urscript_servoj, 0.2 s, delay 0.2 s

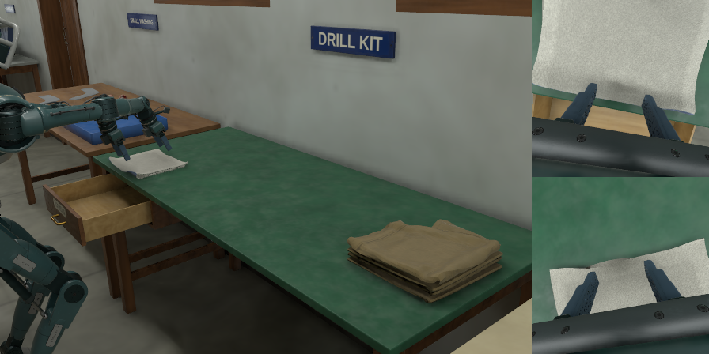R joints 89 0 -104 47 -100 63 -128, 665 -12 863, 42 0 -91, 1 -100 0, 65. L joints 69 11 -76 95 52 -97 76, 478 -17 864, 32 0 -95, -1 -100 0, 65. Torso joints 337. Base. Camera -296 -2017 1519, 56 75 -35, 79 -61 -4
servoj([1.5611, 0.0079, -1.8128, 0.8264, -1.7507, 1.1011, -2.2315]) # right
rq_move(103) # right
servoj([1.2095, 0.1982, -1.3178, 1.6643, 0.9095, -1.6983, 1.3292]) # left
rq_move(105) # left
set_torso([0.337])
set_base([0.000, 0.000, 0.0000])

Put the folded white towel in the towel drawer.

servoj([1.4939, -0.0161, -1.8368, 0.7762, -1.7778, 1.0411, -2.2298]) # right
servoj([1.1525, 0.2018, -1.3562, 1.6243, 0.8508, -1.6268, 1.3147]) # left
